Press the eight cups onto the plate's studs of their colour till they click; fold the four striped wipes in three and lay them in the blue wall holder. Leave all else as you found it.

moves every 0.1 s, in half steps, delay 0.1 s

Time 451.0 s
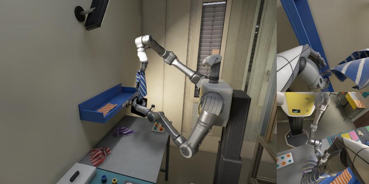C516 R510546581489593536528538412000t517539635i525552635m506557637r489551631e574526620 L500614576496464593600500504035t514475634i525424635m506424635r489423631e590675486

Rt503527490
Rt503527489
Rt503527489 L501498496
Rt503527489
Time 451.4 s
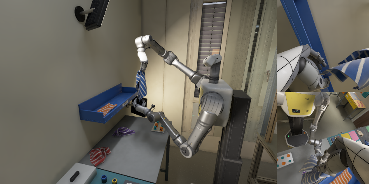C516 R510546581489593536528538412000t516539635i525552635m506557637r489551631e574526620 L500614576496465593600500504035t514475634i525424635m506424635r489423631e590675486

Rt503527489
Rt503527489
Rt503527489
Rt503527490
Rt503527490
Rt503527489
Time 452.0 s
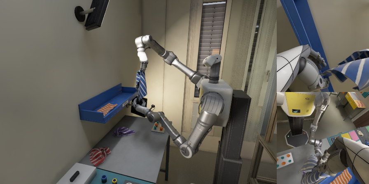C516 R510546581489593536528538412000t516539635i525552635m506557637r489551631e574526620 L500614576496465593600500504035t514475634i525424635m506424635r489423631e590675486

Rt503527489
Rt503527489
Rt503527489
Rt503527489
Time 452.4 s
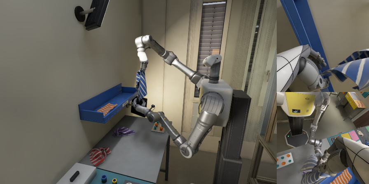C516 R510546581489593536528538412000t516539635i525552635m506557637r489551631e574526620 L500614576496465593600500504035t514475634i525424635m506424635r489423631e590675486

Rt503527489
Rt503527489
Rt503527490
Rt503527490 Li500499500
Rt503527489 Lt500497500i500502500m500504500r500504500
Rt503527489 Lt501496500i500504500m500505500r500505500
Rt503527489 Lm500505500r500505500
Rt503527489 Lt500497500i500504500m500505500r500505500
Rt503527489 Lt500497501i500504501m500505500r500505500
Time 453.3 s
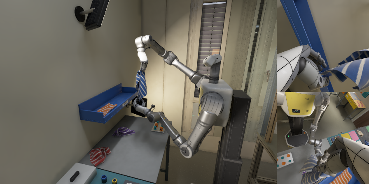C516 R510546581489593536528538412000t517539635i525552635m506557637r489551631e574526620 L500614576496465593600500504026t515471634i525427635m506429635r489428631e590675486

Rt503527489 Lm500505500r500505500
Rt503527489 Lt501496500i500505500m500505500r500505500
Rt503527490 Lt501494500i500507500m500505500r500505500
Rt503527490 Lt501494500i500506500m500505500r500505500
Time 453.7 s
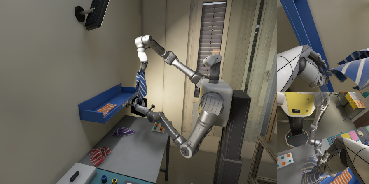C516 R510546581489593536528538412000t516539635i525552635m506557637r489551631e574526620 L500614576496465593600500504017t516467634i525433636m506435636r489435631e590675486

Rt503527489 Lt501495500i500506500m500505500r500505500
Rt503527489 Lt501495500i500507500m500505500r500505500
Rt503527489 Lt501495500i500507500m500506500r500505500
Rt503527489 Lt501495500i500506499r500505500
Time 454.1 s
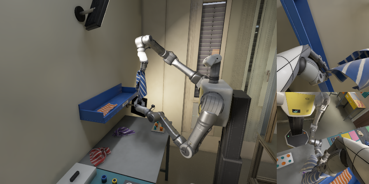C516 R510546581489593536528538412000t516539635i525552635m506557637r489551631e574526620 L500614576496465593600500504002t517460635i525441636m506442636r489441631e590675486

Rt503527489 Lt501495500i500507499m500506500r500505500
Rt503527489 Lt501494500r500505500
Rt503527489 Lt501493500
Rt503527489 Lt501490497i498504499m500505498
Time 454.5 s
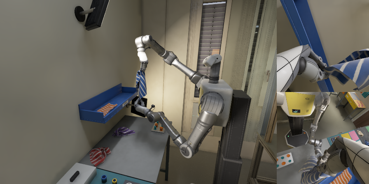C516 R510546581489593536528538412000t516539635i525552635m506557637r489551631e574526620 L500614576496465593600500504000t517459636i526445636m507445637r489447632e590675486

Rt503527490 Lt502481494i497510497m499508496
Rt503527490 Lt503474489i496515494m499511494
Rt503527489 Lt503473489
Rt503527489 Lt503474489
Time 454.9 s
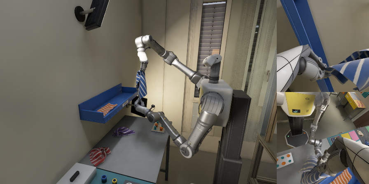C516 R510546581489593536528538412000t516539635i525552635m506557637r489551631e574526620 L500614576496465593600500504000t517457636i527447635m507446637r489448632e590675486

Rt503527489 Lt503474490
Rt503527489 Lt503474490
Rt503527489 Lt503474490
Rt503527489 Lt503474490
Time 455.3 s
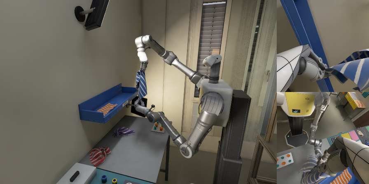C516 R510546581489593536528538412000t516539635i525552635m506557637r489551631e574526620 L500614576496465593600500504000t517457636i527447635m507446637r489448632e590675486

Rt503527490 Lt503474490
Rt503527490 Lt503474490
Rt503527489 Lt503474490
Rt503527489 Lt503474490
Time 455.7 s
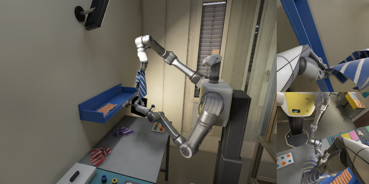C516 R510546581489593536528538412000t516539635i525552635m506557637r489551631e574526620 L500614576496465593600500504000t517457636i527447635m507446637r489448632e590675486

Rt503527489 Lt503474490
Rt503527489 Lt503474490
Rt503527489 Lt503474490
Rt503527489 Lt503474490
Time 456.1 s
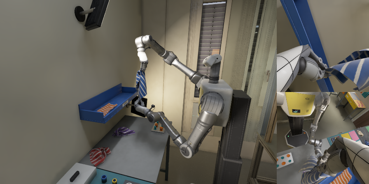C516 R510546581489593536528538412000t516539635i525552635m506557637r489551631e574526620 L500614576496465593600500504000t517457636i527447635m507446637r489448632e590675486

Rt503527490 Lt503474490
Rt503527490 Lt503474490
Rt503527489 Lt503474490
Rt503527489 Lt503474490
Rt503527489 Lt503474490
Rt503527489 Lt503474490
Rt503527489 Lt503474490
Rt503527489 Lt503474489
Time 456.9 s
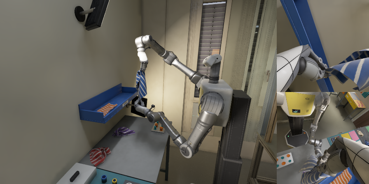C516 R510546581489593536528538412000t516539635i525552635m506557636r489551631e574526620 L500614576496465593600500504000t517456636i527447635m507446637r489448632e590675486

Rt503527490 Lt503474489
Rt503527490 Lt503474490
Rt503527489 Lt503474490
Rt503527489 Lt503474490
Rt503527489 Lt503474490
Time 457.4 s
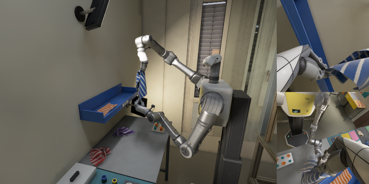C516 R510546581489593536528538412000t516539635i525552635m506557637r489551631e574526620 L500614576496465593600500504000t517457636i527447635m507446637r489448632e590675486

Rt503527489 Lt503474490
Rt503527489 Lt503474490
Rt503527490 Lt503474490
Rt503527490 Lt503474490
Rt503527489 Lt503474490
Rt503527489 Lt503474490
Rt503527489 Lt503474490
Rt503527489 Lt503474489
Rt503527489 Lt503474489
Rt503527489 Lt503474490
Rt503527490 Lt503474490
Rt503527490 Lt503474490
Rt503527489 Lt503474490
Rt503527489 Lt503474490
Rt503527489 Lt503474490
Rt503527489 Lt503474490
Rt503527489 Lt503474490
Rt503527490 Lt503474490
Rt503527490 Lt503474490
Rt503527489 Lt503474490
Rt503527489 Lt503474489
Rt503527489 Lt503474489
Rt503527489 Lt503474490
Rt503527489 Lt503474490
Rt503527490 Lt503474490
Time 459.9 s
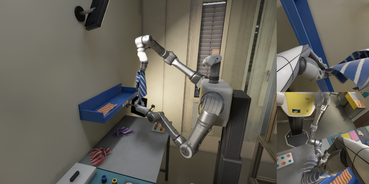C516 R510546581489593536528538412000t516539635i525552635m506557636r489551631e574526620 L500614576496465593600500504000t517457636i527447635m507446637r489448632e590675486

Rt503527490 Lt503474490
Rt503527489 Lt503474490
Rt503528489 Lt503474490
Rt503527489 Lt503474490
Rt503527489 Lt503474490
Rt503527489 Lt503474490
Rt503527489 Lt503474490
Rt503527489 Lt503474490
Rt503527490 Lt503474489
Rt503527490 Lt503474489
Rt503527489 Lt503474490
Rt503528489 Lt503474490
Rt503528489 Lt503474490
Rt503527489 Lt503474490
Rt503527489 Lt503474490
Rt503527489 Lt503474490
Rt503527489 Lt503474490
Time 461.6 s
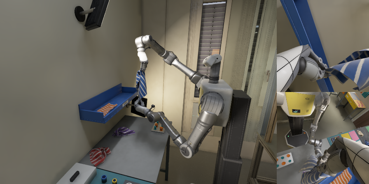C516 R510546581489593536528538412000t516539635i525552635m506557636r489551631e574526620 L500614576496465593600500504000t517457636i527447635m507446637r489448632e590675486

Rt503527489 Lt503474490
Rt503527490 Lt503474490
Rt503527490 Lt503474490
Rt503527489 Lt503474490
Rt503528489 Lt503474489
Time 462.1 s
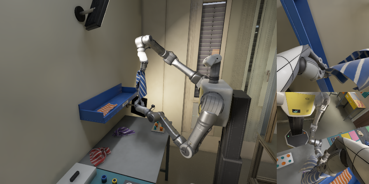C516 R510546581489593536528538412000t516539635i525552635m506557636r489551631e574526620 L500614576496465593600500504000t517456636i527447635m507446637r489448632e590675486

Rt503528489 Lt503474489
Rt503527489 Lt503474490
Rt503527489 Lt503474490
Rt503527489 Lt503474490
Rt503527489 Lt503474490
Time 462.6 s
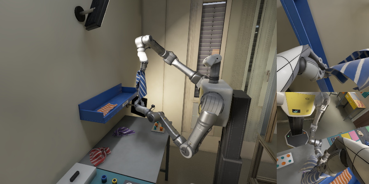C516 R510546581489593536528538412000t516539635i525552635m506557636r489551631e574526620 L500614576496465593600500504000t517457636i527447635m507446637r489448632e590675486

Rt503527490 Lt503474490
Rt503527490 Lt503474490
Rt503527489 Lt503474490
Rt503528489 Lt503474490
Rt503528489 Lt503474490
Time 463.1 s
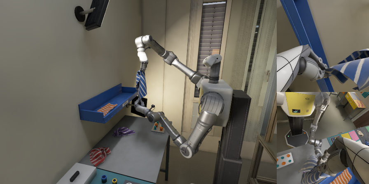C516 R510546581489593536528538412000t516539635i525552635m506557636r489551631e574526620 L500614576496465593600500504000t517457636i527447635m507446637r489448632e590675486

Rt503527489 Lt503474490
Rt503527489 Lt503474489
Rt503527489 Lt503474489
Rt503527489 Lt503474490
Rt503527490 Lt503474490
Rt503527490 Lt503474490
Rt503527489 Lt503474490
Rt503528489 Lt503474490
Rt503528489 Lt503474490
Rt503527489 Lt503474490
Rt503527489 Lt503474490
Rt503527489 Lt503474490
Rt503527489 Lt503474490
Rt503527490 Lt503474490
Rt503527490 Lt503474489
Rt503527489 Lt503474489
Rt503528489 Lt503474490
Rt503528489 Lt503474490
Rt503527489 Lt503474490
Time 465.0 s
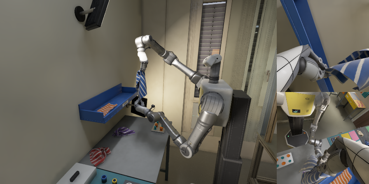C516 R510546581489593536528538412000t516539635i525552635m506557636r489551631e574526620 L500614576496465593600500504000t517457636i527447635m507446637r489448632e590675486

Rt503527489 Lt503474490
Rt503527489 Lt503474490
Rt503527489 Lt503474490
Rt503527489 Lt503474490
Rt503527490 Lt503474490
Rt503527490 Lt503474490
Rt503527489 Lt503474490
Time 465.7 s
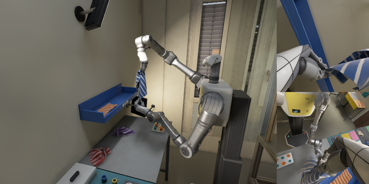C516 R510546581489593536528538412000t516539635i525552635m506557636r489551631e574526620 L500614576496465593600500504000t517456636i527447635m507446637r489448632e590675486

Rt503528489 Lt503474490
Rt503528489 Lt503474489
Rt503527489 Lt503474489
Rt503527489 Lt503474490
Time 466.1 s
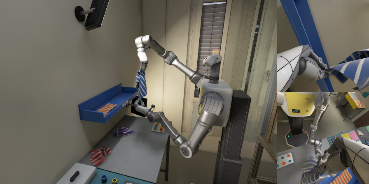C516 R510546581489593536528538412000t516539635i525552635m506557636r489551631e574526620 L500614576496465593600500504000t517457636i527447635m507446637r489448632e590675486

Rt503527489 Lt503474490
Rt503527489 Lt503474490
Rt503527490 Lt503474490
Rt503527490 Lt503474490
